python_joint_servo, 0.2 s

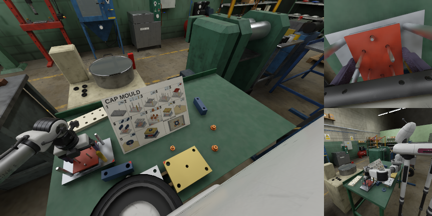R joints -91 101 97 124 -96 -78 -32, 585 197 63, -1 0 -100, 1 -100 0, 102. Torso joints 674. Base. Head -26 47. Camera 242 -35 605, 62 -30 -73, -43 -90 0
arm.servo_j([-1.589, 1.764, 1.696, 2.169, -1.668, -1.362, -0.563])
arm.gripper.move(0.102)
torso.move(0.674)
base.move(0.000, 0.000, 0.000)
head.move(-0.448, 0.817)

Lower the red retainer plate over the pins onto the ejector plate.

arm.servo_j([-1.586, 1.747, 1.719, 2.170, -1.639, -1.353, -0.569])
arm.gripper.move(0.092)
